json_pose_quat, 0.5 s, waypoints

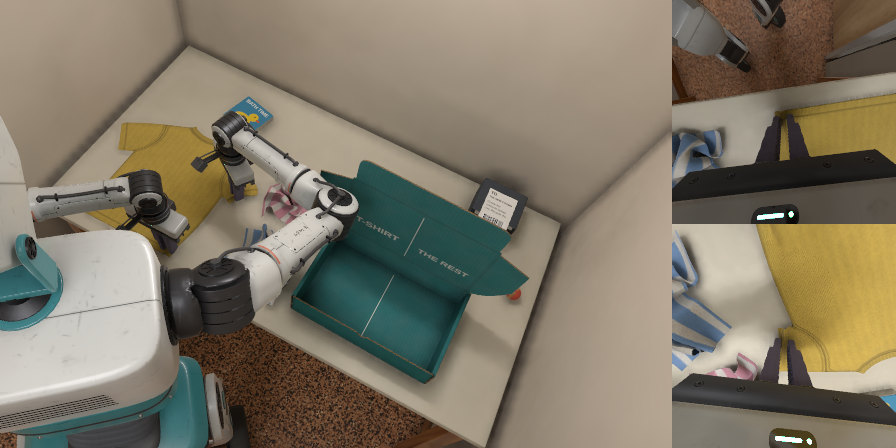R 475 -301 15, 0 0 -100, 96 27 0, 12. L 355 -121 14, 0 0 -100, 65 76 0, 12. Base. Camera -235 -266 1179, 44 -20 -88, -23 -97 11
{"right": {"position": [0.475, -0.301, 0.015], "rotation": [0.002, 0.602, 0.798, 0.001], "gripper": 0.012}, "left": {"position": [0.355, -0.121, 0.014], "rotation": [0.001, 0.344, 0.939, 0.002], "gripper": 0.012}, "base": [0.000, 0.000, 0.000]}

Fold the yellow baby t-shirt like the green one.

{"right": {"position": [0.481, -0.300, 0.011], "gripper": 0.000}, "left": {"position": [0.359, -0.116, 0.011], "rotation": [0.001, 0.345, 0.938, -0.002], "gripper": 0.001}}
